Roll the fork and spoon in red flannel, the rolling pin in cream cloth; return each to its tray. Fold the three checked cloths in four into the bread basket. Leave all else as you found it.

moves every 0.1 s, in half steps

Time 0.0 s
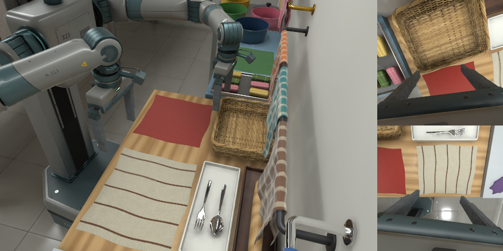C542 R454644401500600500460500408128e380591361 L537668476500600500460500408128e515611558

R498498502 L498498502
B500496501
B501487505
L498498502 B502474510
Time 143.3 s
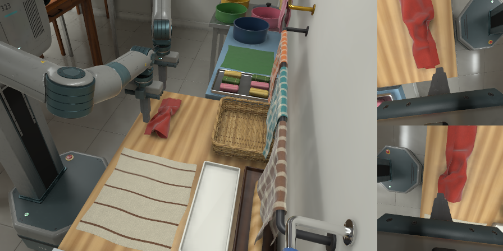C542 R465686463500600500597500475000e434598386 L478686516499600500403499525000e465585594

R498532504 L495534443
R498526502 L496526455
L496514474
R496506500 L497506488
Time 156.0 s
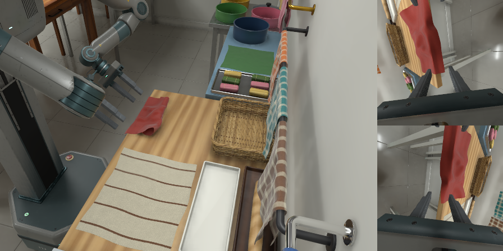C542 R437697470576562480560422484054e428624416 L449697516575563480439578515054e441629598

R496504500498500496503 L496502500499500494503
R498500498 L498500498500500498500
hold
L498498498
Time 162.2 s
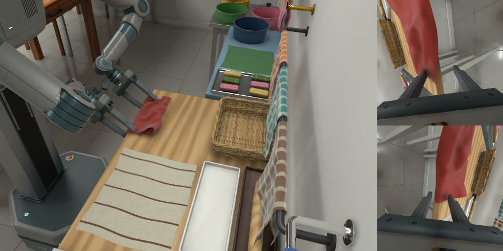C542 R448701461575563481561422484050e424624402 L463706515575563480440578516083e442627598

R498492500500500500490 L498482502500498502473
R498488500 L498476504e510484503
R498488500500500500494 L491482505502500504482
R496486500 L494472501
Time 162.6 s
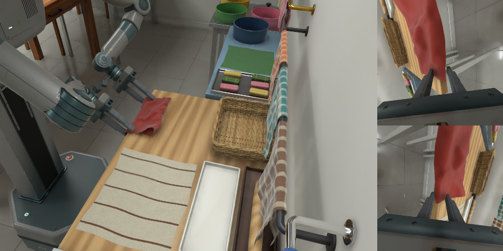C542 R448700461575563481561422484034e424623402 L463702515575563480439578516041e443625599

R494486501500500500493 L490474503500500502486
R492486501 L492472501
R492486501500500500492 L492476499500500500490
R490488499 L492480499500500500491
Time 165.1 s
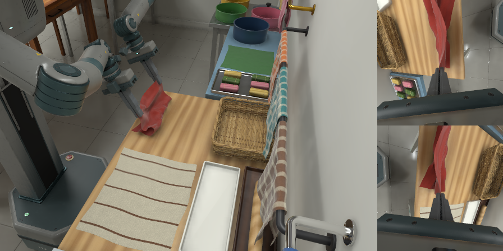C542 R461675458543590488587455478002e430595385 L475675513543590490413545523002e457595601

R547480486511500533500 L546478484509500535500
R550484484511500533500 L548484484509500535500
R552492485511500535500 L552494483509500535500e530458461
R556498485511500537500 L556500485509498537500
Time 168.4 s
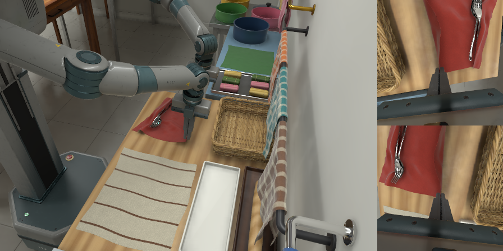C542 R505692447493600502596507474002e437598406 L516692503493600502403493525002e471593565

R521536494499500494500 L521538494
R515530493499500494500 L516530495499500494500
R508518497499500494500 L508518497
hold
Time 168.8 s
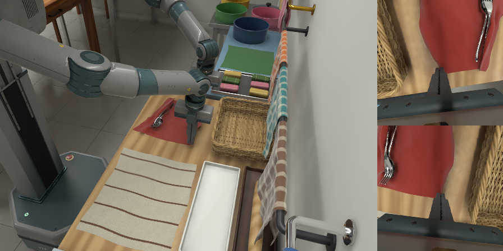C542 R508697446497600501597504475002e438600410 L519697502496600501403496525002e470597562

L496506500500500498500
L496504500
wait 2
R498498500 L498498500
hold
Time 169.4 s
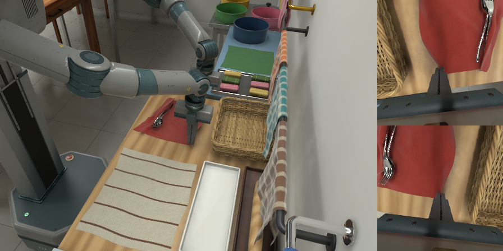C542 R508697446497600500597503474002e438600410 L519697502497600501403497525002e470597562

hold
hold
L498498500
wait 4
R496500500500500500510 L496502500500500500510
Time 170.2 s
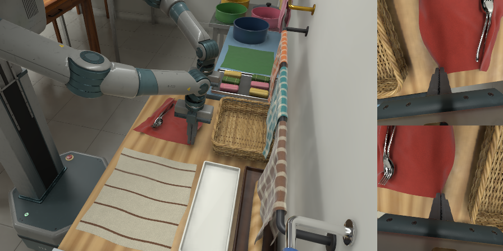C542 R508697446497600500597503474002e438600410 L519697502497600501403496525002e470597562

R496498500502500502516 L494502497500500500515
R498490500502500500500 L494492497498500500500
R498478498500500498518 L496476498498500498503
R498458498499500494500 L498456498498500496500
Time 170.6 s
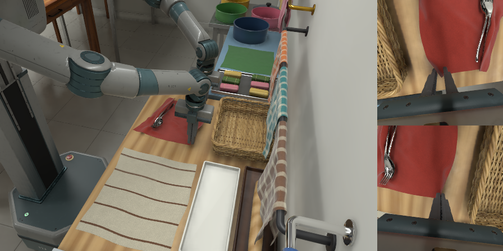C542 R508696446497600501597503474004e438600409 L519696502497600501403497525020e470596563

R496444498497500492515 L496446500499500492500
R482444502497500488500 L490448503497500486500
R461454509496500482496 L479458508496500482496
R436462516494500477500 L465468513494500477500
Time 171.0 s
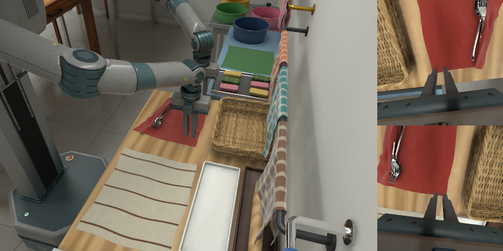C542 R507688446502600499597498474016e437594400 L519689502503600500403503525020e470591570

R418468523494500473500e479470424 L452474516492500475493
R409474526494500473500 L446480517492500473500
R405484528495498471496 L444486519493500471500e480494566
R409492528493498471500 L442494517493500471500e478502560
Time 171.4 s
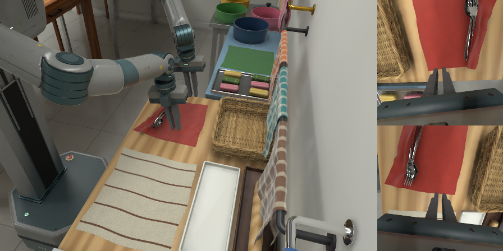C542 R492683450521598494594478475012e433589387 L510684505520598495405521525013e467589583

R413500528492500473500 L442500517491500471497e475512556
R417506531492500473500 L440508519490500473500
R419512533492500473497 L438512518491500471500
R421514533493500471500 L440516519493500471500
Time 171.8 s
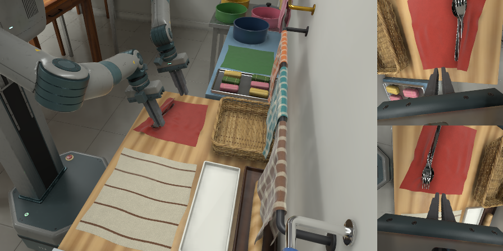C542 R478684455537592490589462477008e431593385 L500685509537592490411538523010e462592593

R423518533493500471500 L442518519493500471497
R429520532494500473500 L450520516492500473500
R433524532494500475492 L457522514494500475495
R439528529494500477500 L465522509494500477500
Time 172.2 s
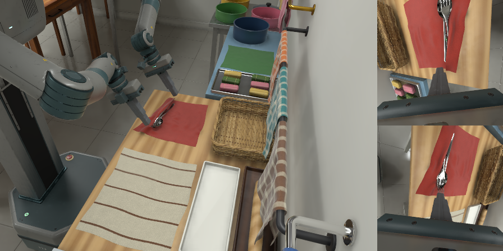C542 R465687461552585487582447479000e430603390 L491689512552585486418553521000e456601599

R447530525494500479500e496556544 L471522507496500480500
R466522517 L482516504
L490508501499500494500
R494504501500500498500
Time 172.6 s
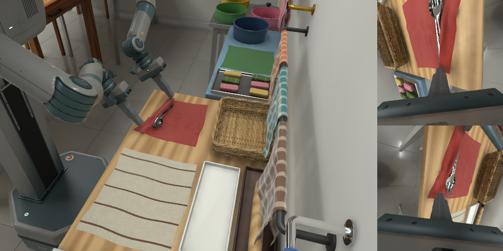C542 R459691465559579484577439480000e429610396 L488692513559579485423561520000e453606601

hold
hold
hold
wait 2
R498496500
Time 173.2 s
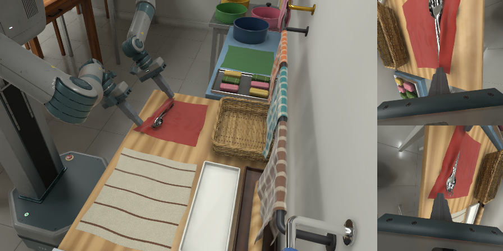C542 R458692465559579485576439480000e429611396 L488692513559579485423561520000e453606601

hold
hold
hold
R498508498 L500504500500500498500
R500516496 L502510500
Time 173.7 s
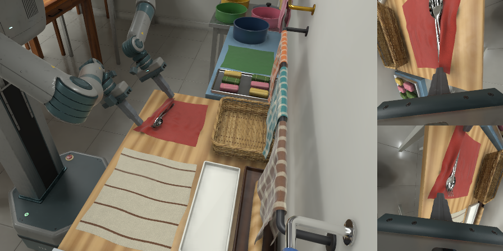C542 R459692465559579485576439480000e429611396 L488693513559579485423561520000e453607601

R501524494 L504516500
R503522494 L504514498500502498500
R500516496 L502510500
L500504500
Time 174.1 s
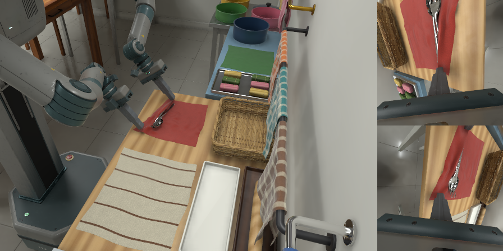C542 R459696464559579485576439480000e428613396 L489695513560579484424562520000e452608601

hold
hold
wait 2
L498496498e507494495
hold
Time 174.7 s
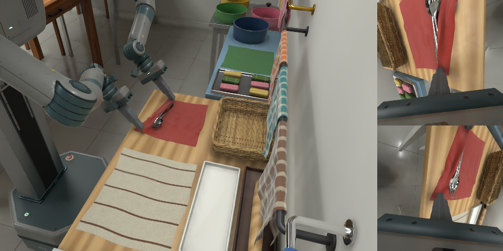C542 R459696464559579485576439480000e428613396 L489696513560579484424562520000e452608601

hold
hold
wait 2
R500500498 L498500498
L500500498
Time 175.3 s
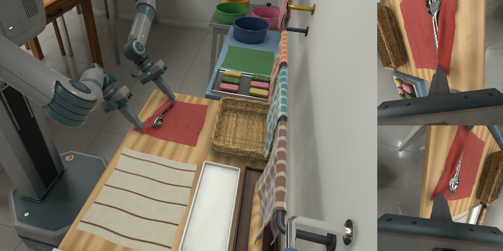C542 R459696464559579485576439480000e428613396 L489696513560579484424562520000e453607600

R500502498 L500502498
L500502498
R500502498 L500502498
L498500498
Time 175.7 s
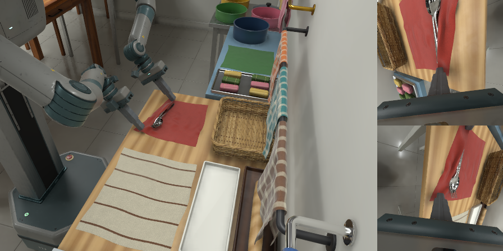C542 R460697464559579485576439480000e428613396 L489696513560579484424562520000e453608600

R498500498 L494500499
R496502498500502500500 L490502501
R494502499 L486502503
R494502499 L480504504
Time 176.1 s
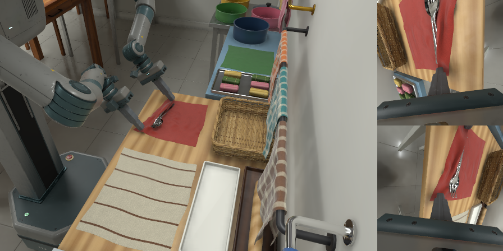C542 R459697464559579484576439480000e428613396 L488696513560578484424562520000e453608600

R492504499 L477504506
R492504499 L477508506
R490504499 L479512506
R490506501 L479514506
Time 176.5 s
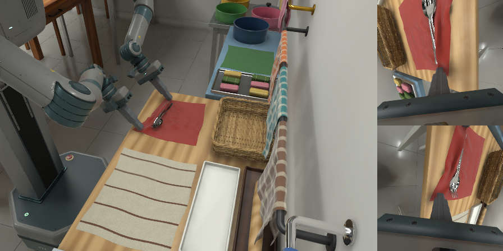C542 R459697464560579484576438480000e428614396 L486696514561578484425563520000e451609601

L477514506
R492506501 L475516506
R492506499 L477518506
L482518504
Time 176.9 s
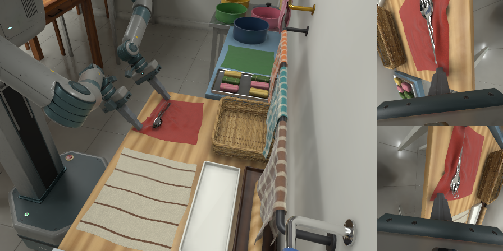C542 R458697464560578484576438480000e427614396 L483696514561577484425564520000e450610602

hold
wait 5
R494506499 L490516503
R492506501 L490514503
R486504501
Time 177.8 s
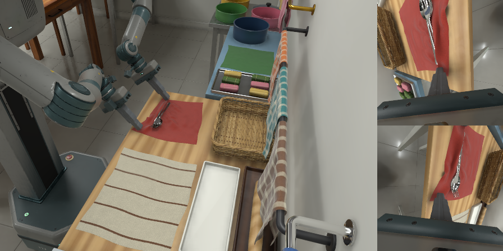C542 R458697464560578484576438480000e427614396 L483696514562577484426564520000e450611602

R480504502 L492512503
R474504504
R472504503
R472504503
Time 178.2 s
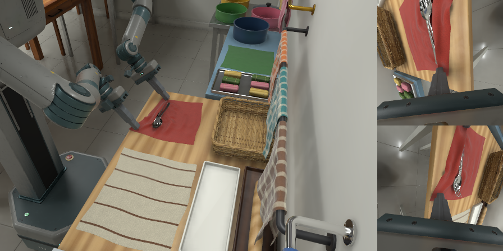C542 R454697465560579484576438480000e427616397 L483696514561577484425563520000e450611602

R474504504
R480498502 L494504503
R486494503500500502510 L492498503
R488490501500500500506 L490494503
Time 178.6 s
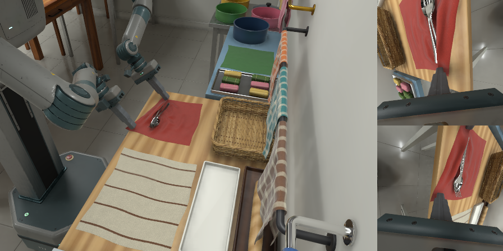C542 R451697465559579484576439480000e426617397 L482696514561578484425563520000e450610603

R486486503500500500510 L488492503
R473490506 L484492503
R469492507 L480494504
R474496504e501504508 L484496503
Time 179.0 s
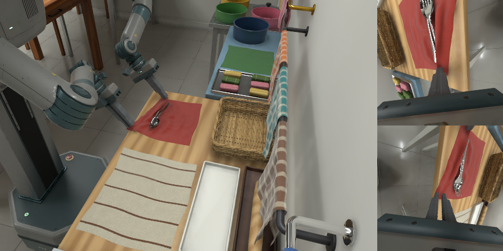C542 R448695466559579484576439480010e426618398 L480695515560579484424562520000e450610603

L490498501
hold
hold
hold
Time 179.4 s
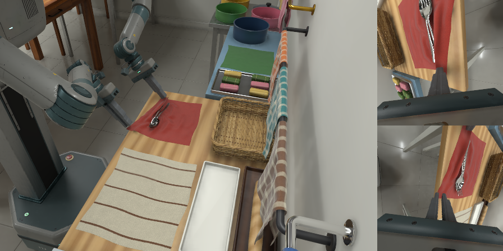C542 R446695467559579484576439480010e426618399 L479695515560579484424562520000e449610604

R498498500
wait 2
L498502500
L498504502
L496506504500498500500
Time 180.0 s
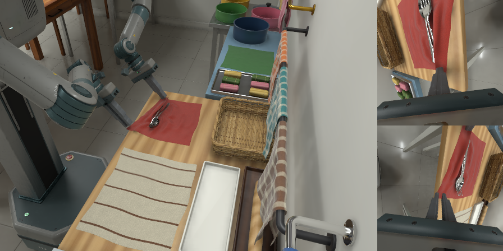C542 R446695467559579484576439480010e426618399 L479696516560579484424562520000e449611604

L496506504
hold
hold
hold
L492502501
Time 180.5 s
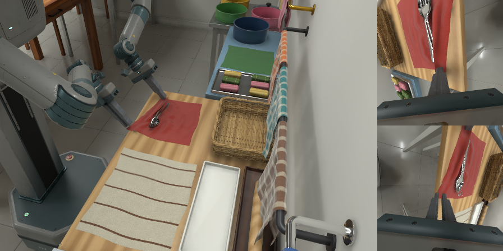C542 R446695467559579484576439480010e426618399 L479696516560578484424562519000e449611604

L486502503
L480502504
L477502506
L480502504
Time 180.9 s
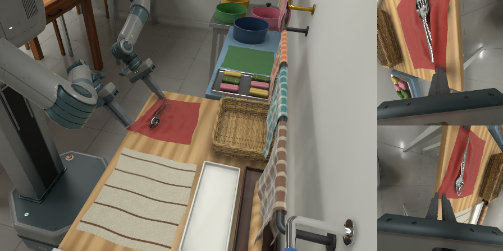C542 R446695467559579484576439480010e426618399 L476696517560578485424562519000e448612604

L482502504
hold
L490502501
hold
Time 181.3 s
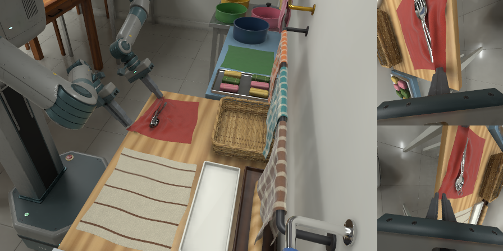C542 R446695467559579484576439480010e426618399 L475696517560578484424562519000e447612605

hold
hold
R492498499498500496503 L496492500502500504500
R486494501497500490505 L496482498501500508510e514474497
R482494502497498488500 L498472498503500512507e520464498
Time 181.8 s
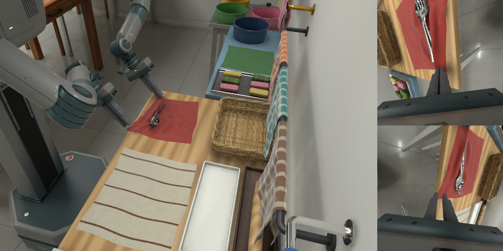C542 R445694467562577483574436480015e426619400 L474695517558580485422560520010e448611605

R484494503497498486504 L498470496505500516507
R490498501497500488500 L498474496506500523500
R494502499497500488506 L498476496508500527506
R496506498497500490500 L500480496509500533500
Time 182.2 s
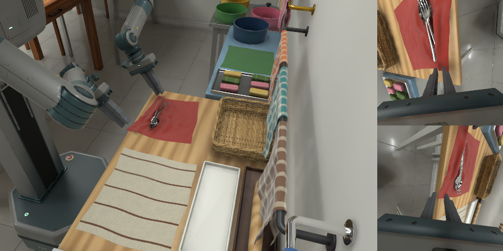C542 R444694467567572482569430482025e426622403 L475691517547588488415548522014e452604604

R498508498499500490506 L502482496511502537505
R496512498499500492500 L505484494511500539500
R498512498499500492504 L503486494510500541504
R498512498499500494500 L502490496510500541500
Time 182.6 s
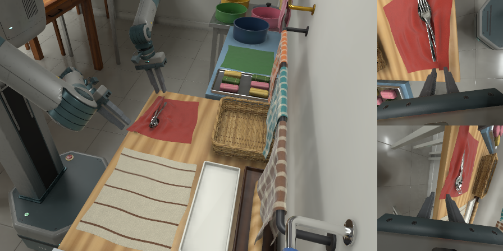C542 R444696467571569482566427483035e424624404 L476689516528596493407529524023e457596601

R498510498499500494505 L502492496510500541504
R500510498499500494500 L502498496510500541500
R500508498499500494504 L502500496512500543504
R500508496499500494500 L502502496512500543500e529486446
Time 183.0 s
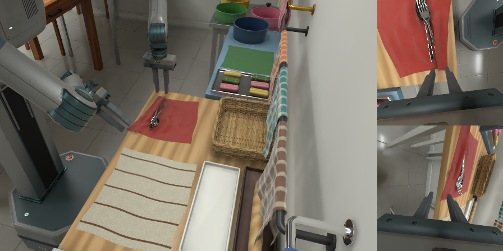C542 R444698467573565481563424483044e424626405 L477689516500600500403500525031e462592595

R500508496499500494503 L502502496512500543500
R502508496 L500504496510500541500
R502508498498500496500 L500506496509500537503
R502506498 L498508496507500529500
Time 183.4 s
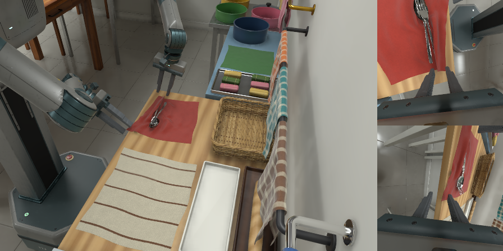C542 R445700466575563480561423484047e423627406 L477690516476597506406475525034e466591586

R502508498 L498510498506500521500
R506508497 L496516500503500512500
R508508497 L494522499503500508500
R508506497 L494522499
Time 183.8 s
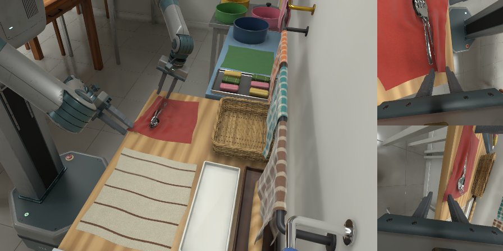C542 R446702466575563480561422484047e423628406 L477693515468594508409467524034e467594581

R508504497 L496520500502500502500
L498512500
hold
hold
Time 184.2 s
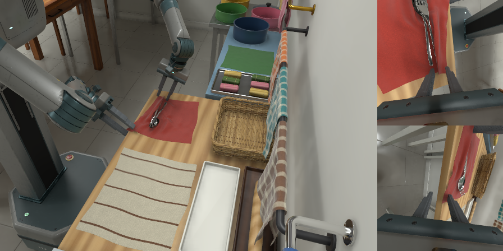C542 R447702466575563480561422484047e423628406 L477695515467594508409466524034e466596580

hold
R498502498 L490498501
L486498503
R496504500 L480498504
L480498504
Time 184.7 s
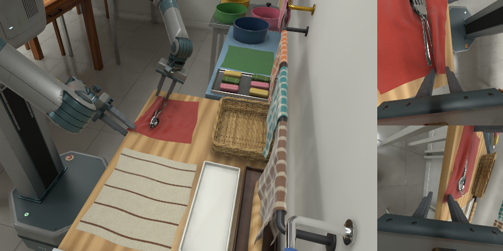C542 R447703466575563480561422484047e422628406 L476695516467594508409466524034e466596581

R492502501e502500504 L482494502
R488500501e501500506 L486492501
R484500503 L488488501
R484500503500500500497 L490486501
